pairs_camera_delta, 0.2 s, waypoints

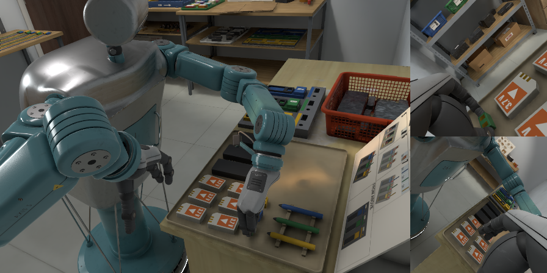R -97 107 531, 9 84 53, 33 -53 78, 96, tips 15 -12 123, 21 106 124, 4 106 125. L 101 196 684, 9 84 54, 44 -52 73, 9, tips 16 -29 124, 16 -63 125, 6 -44 68. Base. Camera 1317, -9 -84 -54

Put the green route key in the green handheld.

R: position x=+0 y=+0 z=+0 thumb thumb_x=+0 thumb_y=+0 thumb_z=+0 index index_x=+0 index_y=+0 index_z=+0 | L: position x=+2 y=-29 z=-5 grip=-9 thumb thumb_x=+1 thumb_y=-11 thumb_z=-3 index index_x=+1 index_y=+11 index_z=-3 middle middle_x=+0 middle_y=+0 middle_z=-3 | base forward=+0 left=+0 turn_left=+0.0
